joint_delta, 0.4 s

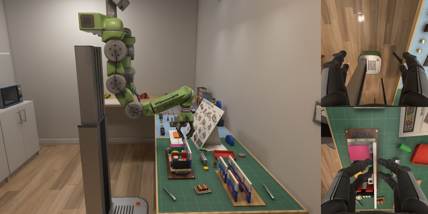R joints -6 -2 21 93 122 145 128, 461 -154 939, 1 0 -100, 100 1 1, 14, tips 18 -15 146, 18 15 146, -18 15 146, -18 -15 146. L joints 92 -22 57 81 70 -159 158, 68 549 1005, 0 -1 -100, 100 1 0, 126, tips 18 74 147, 18 -74 147, -18 -74 147, -18 74 147. Torso joints 840. Base. Camera 282 -1342 1407, 3 97 -24, 100 -3 0

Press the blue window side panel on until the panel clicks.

R591491519492494508402501t500500500i500500500m500500500r500500500 L500501499499500500500500 B500500500
